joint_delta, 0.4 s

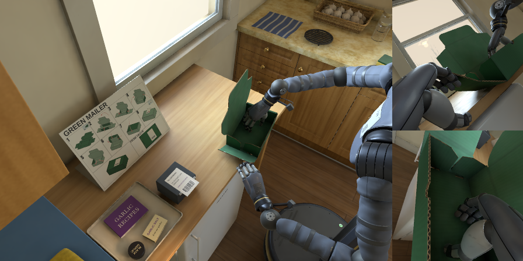R joints 46 30 -63 92 61 -56 -18, 522 -34 908, 4 -1 -100, 39 92 0, 54, tips 15 12 125, 21 81 125, 4 80 125, -12 82 122, -27 83 109. L joints -28 25 9 108 128 -37 -105, 417 236 936, 66 -47 -59, -47 37 -81, 52, tips 15 -13 125, 21 -79 125, 3 -81 125, -12 -82 122, -28 -84 110. Torso joints 800. Base. Camera 210 882 1957, 38 -53 -76, -81 -58 0

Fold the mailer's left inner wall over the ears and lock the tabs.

R493499499490504513488485t500508500i500500500m500500501r500500500l499500500 L556744361626367684755501t500500500i501498500m501500500 T499 B500500500
